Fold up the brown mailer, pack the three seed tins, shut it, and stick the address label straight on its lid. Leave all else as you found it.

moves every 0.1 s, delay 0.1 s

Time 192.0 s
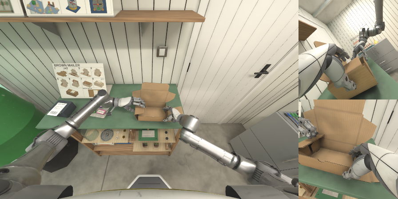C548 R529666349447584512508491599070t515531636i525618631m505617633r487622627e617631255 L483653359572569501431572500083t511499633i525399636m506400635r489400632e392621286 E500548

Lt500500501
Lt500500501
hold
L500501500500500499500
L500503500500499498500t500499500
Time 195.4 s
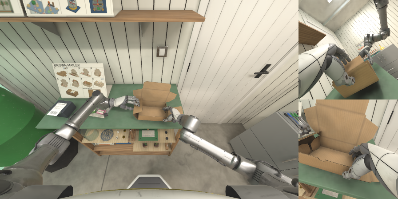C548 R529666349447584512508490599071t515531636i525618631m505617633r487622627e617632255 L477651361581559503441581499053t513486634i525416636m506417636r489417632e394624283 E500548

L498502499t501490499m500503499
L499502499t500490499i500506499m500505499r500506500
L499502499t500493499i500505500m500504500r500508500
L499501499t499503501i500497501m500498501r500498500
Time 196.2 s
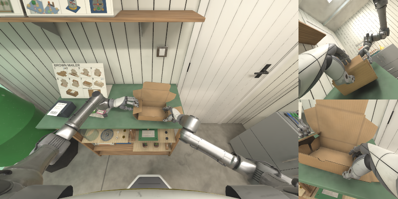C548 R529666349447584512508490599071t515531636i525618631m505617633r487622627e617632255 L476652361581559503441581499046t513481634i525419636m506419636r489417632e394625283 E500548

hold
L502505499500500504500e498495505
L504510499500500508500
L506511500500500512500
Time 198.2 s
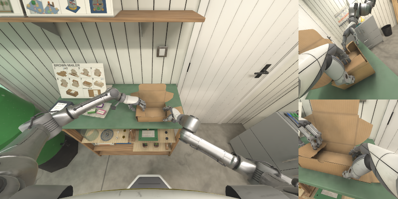C548 R529666349447584513507489599069t515532636i525618631m505617633r487622627e617632255 L483661362530595501405530497047t513481634i525418636m506417635r489417632e388606298 E500548

R499501499499500501500 L501501499500500504500m500503499
R498502498498500502500 L503503499499500510500
L505505499499500515500m500504500
Rr510490502 L505507499499500517500
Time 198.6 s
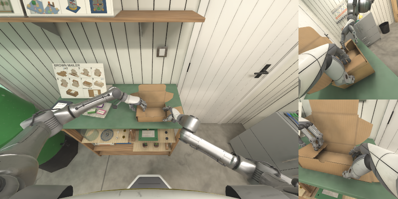C548 R529666349447584512508490599069t515532636i525618631m506617633r487623627e617632255 L484661362518598501402518497047t513481634i525418635m507417634r489417632e390603302 E500548

L504510499499500516500t501495500
Rr510489503 L502513499499500516500i500502500m500500501r500503500
Rr510488503 L500515499499499513500t501488499i499504500r500505500
Rm490501499 Lt501483497i499507500m500500501
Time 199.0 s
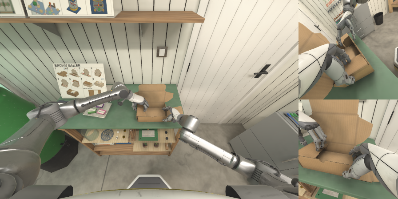C548 R529666350446584512507490599070t515532636i525618631m506618633r487624627e617632256 L485661363501600500400501497047t513483635i525420634m507420633r489420632e394599309 E500548

L497517499500500505500t501484497i499506500
Lt501485498i499505501
Lt501487498i499504501m500498502
L496516499500500504500t501488499i499503501
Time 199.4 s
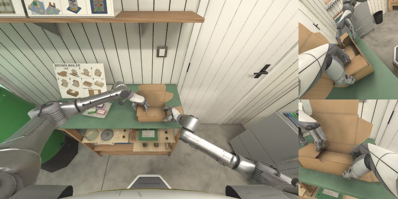C548 R529666350447584512507490599070t515532636i525618631m506618633r487624627e617632257 L486661364501600500400501497046t513483634i525420634m507420633r489422632e395599309 E500548

Rm490502499 L496513499500500501500t501489499m500497502
L495510499500499497500t501490499i499502501
R499502499498500501500 L495506499500498494500t501492499
L496502499501499493500t500495499i499501500m500498501
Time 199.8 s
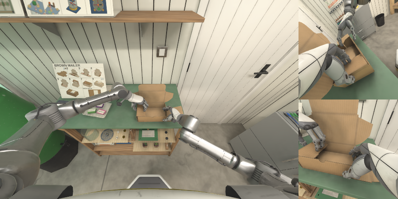C548 R529666349447584512508490599069t515532636i525618631m506617633r487623627e617632256 L484661363510600500401510496046t513481634i525419636m507418634r489422632e392601305 E500548

R500502499 L498499500501499494500
L499498500500499495500t500498500
Rt500501500m490504498 L500498499m500499500
Rt500502500 Lt500498500
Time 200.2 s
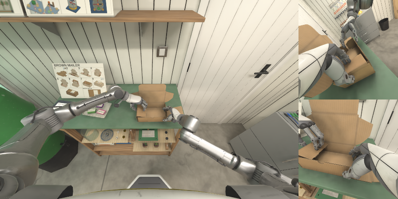C548 R529666349447584512508490599070t515532636i525618631m506617633r487623627e617632255 L484660362517598501402517495046t514480634i524420635m507417635r489422632e390602302 E500548

Rt501503500 Lt500497500m500500501r500501500
Lt500496500i500501500
Rr509488503
L502501499500500503500
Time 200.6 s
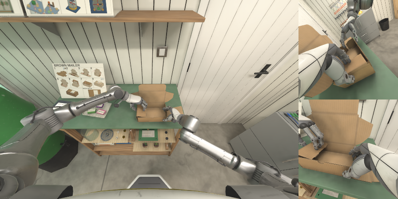C548 R529666349447584512508490599069t515532637i525618631m506617632r487623627e617632255 L484660362517599501402517495045t514480634i524420635m507416636r489423632e390602302 E500548

L503503500500500506500t500498499
L504503500500500509500i501500500
L504504500500500510500t500498500
L503504500500500510500t500498500i500499500
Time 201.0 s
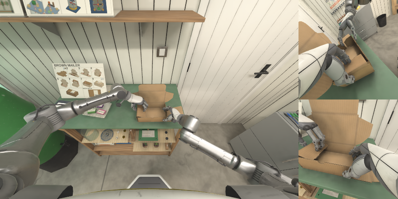C548 R529666349447584512508490599069t515532637i525618631m506617632r487623627e617632255 L485661363505600500400505495046t513481634i525421635m507417636r489423632e393600306 E500548

L502505500499500510500
L502505500499500510500
L502506499500500510500
L502505499500500509500t500499500
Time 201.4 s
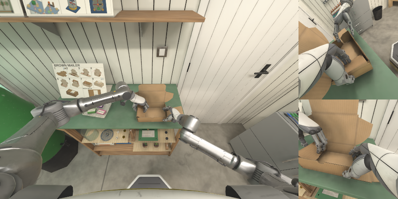C548 R529666349447584512508490599069t515532637i525618631m506617632r487623627e617632255 L485664363490599499401490495046t514480634i525420635m507417636r489423632e397598310 E500548

L502505499500500509500
L501505499500501508500
L501504500500500506500
L500502499500500504500
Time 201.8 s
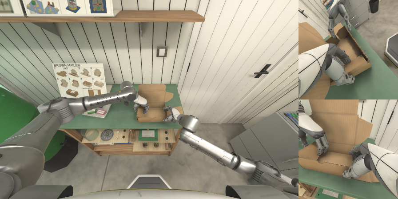C548 R529666349447584512508490599069t515532637i525618631m506617632r487623627e617632255 L485666363479598499402479495046t513480634i525420635m507417636r489423632e402597313 E500548

hold
L500499499500500500500
Lt500498500
Lt500497500i500501500
L499501499t501490499i500505500m499503499r500502499
L498502499t501489498i500505499
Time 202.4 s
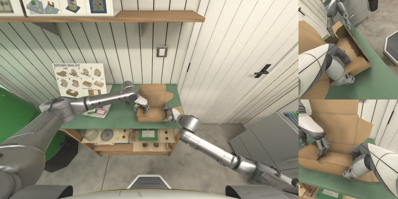C548 R529666349446584512508490599069t515532637i525618631m506617632r487623627e617632255 L485666363477597499403477495045t514480634i525420635m507417636r489423632e402597313 E500548

L497502499t501488498i500506499m500503499
L497502499t501488498i500506499m500503500
L498502499t500489498i500506499m500503500
L498502499t500489498i499507499m500503500r500501500
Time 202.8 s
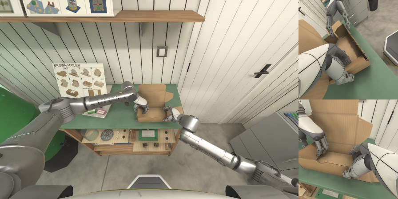C548 R529666349447584512508490599069t515532637i525618631m506617632r487623627e617632255 L484667363477597499403477495034t515473633i525425635m506421635r489425631e402598313 E500548

L498502499t500488498i499507499m500503500
L498502499t500488497i499507498m500503499
L498502499t500487497i500508498m500504499r500501500
L498502499t499487497i500508498m500504499
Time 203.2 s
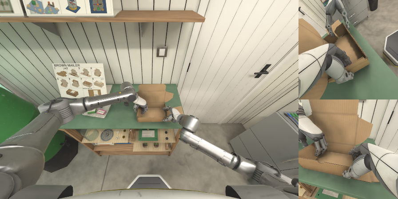C548 R529666349447584512508490599069t515532637i525618631m506617632r487623627e617632255 L483668363477597499403477495024t516468633i524429634m506425634r489426631e401598312 E500548

L499501499500500498500t499487497r500502500
L499500499500500496500t499487497i499507499m500503500e496499498
L499500498500500494500t499486496i499507499m500503500r500502500
L499500498500500493500t499485495i499508498m500503499r500502500
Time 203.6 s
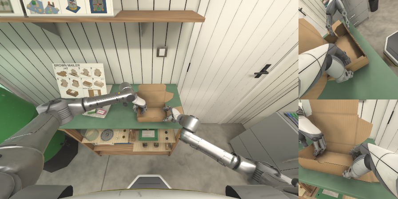C548 R529666349447584512508490599069t515532637i525618631m506617632r487623627e617632255 L482668363481598499402481495015t517463632i524434634m506430634r489428631e399598311 E500548

L499500499500500492500t499484494i499508497m500504499r500502500
L499500499500500492500t498484494i499509497r500502500
L499500499501500492500t498484495m500503500r500502500
L499499499501500492500t498484495i499510497r500502500
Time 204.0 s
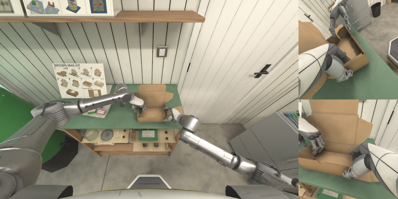C548 R529666349447584512508490599069t515532637i525618631m506617632r487623627e617632255 L481668363492600499400492495009t517460631i524436634m506434633r489430631e395600308 E500548

L499499499500500492500t498482494i499512496m500503500r500502500
L499500499500500492500t497482493i499514495m500505499r500503499
L499500499500500492500t497481492i498515494m500506498
L499499499501500491500t497480492i497516494m500506497r500502500
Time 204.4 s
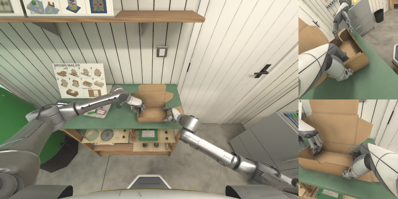C548 R529666349447584512508490599069t515532637i525618631m506617632r487623627e617632255 L480668363504600500400504495006t517457631i525436634m506435634r489433630e392602304 E500548

L499499499501500492500t497479491m500506497
L499499499500500492500t497478491i498518493m500507497r500502500
L499499499500500492500t497478490i498519492m499508496r500504499
L498500499501500493500t496477490i497520491m499509496
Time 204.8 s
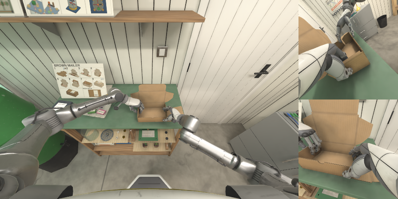C548 R529666349447584512508490599069t515532637i525618631m506617632r487623627e617632255 L480668363516599501401516495004t518456631i525437635m507435634r489434631e389604300 E500548

L498500499500500495500t496477490i497520491r500505499
L499499500500500496500t496477489i498521490m500510495r500505498
L499499500500500497500t495476489i498522490m500511495r500506498
Lt495475488
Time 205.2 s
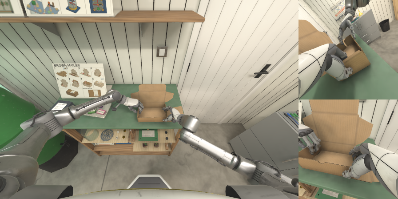C548 R529666349447584512508490599069t515532637i525618631m506617632r487623627e617632255 L480668363523597501403523495003t518455631i526437635m507435634r489434631e389606299 E500548

Lt495475488r500506498
L500500498t495474487i491519491m499511494
Lt495474487r500506498
L500499499500500503500t495474487i493521490
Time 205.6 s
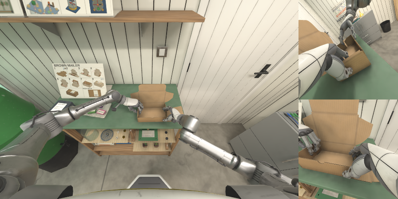C548 R529666349447584512508490599069t515532637i525618631m506617632r487623627e617632255 L480668363524597501403524495003t518455631i527437635m507436634r489434631e389606299 E500548

L501500500500500507500t494475488i496522489
L502500500500500509500t494475488i494522490r500507497
L502500499500500510500t494474488i492520491
L502501499500500511500t494474487
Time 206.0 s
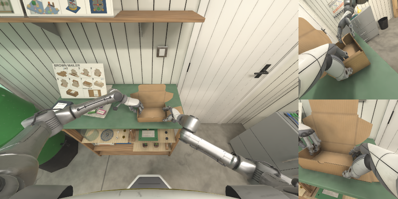C548 R529666349447584512508490599069t515532637i525618631m506617632r487623627e617632255 L480668363513599501401513495003t518456631i526438635m507436634r489436631e390603302 E500548

L502502499499500512500t493474487r500505498
L502503499499500512500t494473487i492519491
L502504499500500511500t494472486m499509495r500503499
L501504499500500510500t494471486e510494511
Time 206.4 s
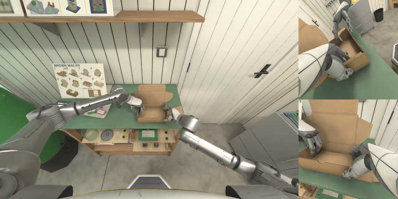C548 R529666349446584512508490599069t515532637i525618631m506618632r487624627e617632255 L480668363495600500400495495003t517458632i528439634m507438633r489437630e394600308 E500548

L500505499500500508500t494471486e509495510
Lt494471486
L499505500500500502500t494470486m500508496
Lt494470485
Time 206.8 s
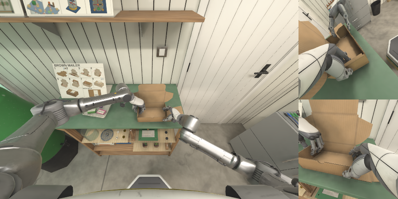C548 R529666349446584512507490599069t515533637i525618631m506618632r487624627e617632256 L480668363487599500401487495004t517458632i527439634m506438632r489438630e396597310 E500548

Lt494470485
Lt494470485
L499505499499500503500t494470485
L500506499499500506500t494470485
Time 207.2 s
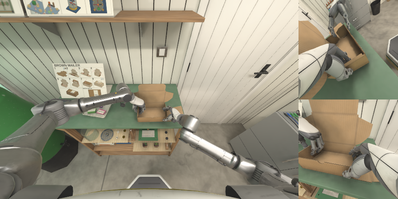C548 R529666349446584512507490599069t515533637i525618631m506618632r487624627e617632256 L481668363484599499401484495004t517458632i527439634m506438632r489438629e397597311 E500548

L501506500500500509500t494470485
L500506499500500511500t494469485
L500507500499500511500t494469485i495517492m500507497
L500507500499500511500t494468485
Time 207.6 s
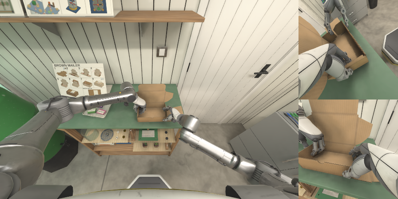C548 R528666349446584512507490599069t515533637i525618631m506618632r487624627e617632256 L481668363471596498405471495004t517460633i525441633m507439632r489439629e402595315 E500548

L500508500499501511500t504464482m499505499r500501500
L499508500499500511500t504464482m499505499
L499508500500500510500t504464481
L499508500500500509500t504464482
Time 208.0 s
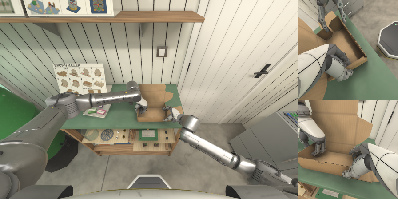C548 R529666349446584512507490599069t515533637i525618631m506618632r487624627e617632256 L481669363458591498409458496006t517461633i523440633m506438632r489439629e408594319 E500548

Lt505463482
Lt505463482
Rt500503500 L498507500499500505500t505463481
Lt505463481
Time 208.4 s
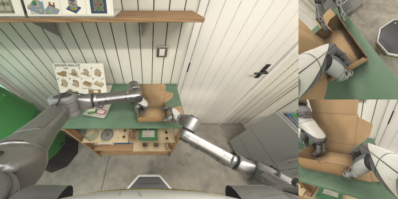C548 R529666349446584512507490599069t515533637i525618631m506618632r487624627e617632256 L481669363457590498410457496007t517462633i523440633m506438632r489439629e409594319 E500548

Lt505463482
L497506500500499500500t505463482
L496505500500499494500t505463482
L496504499500500491500t505463482r500501500
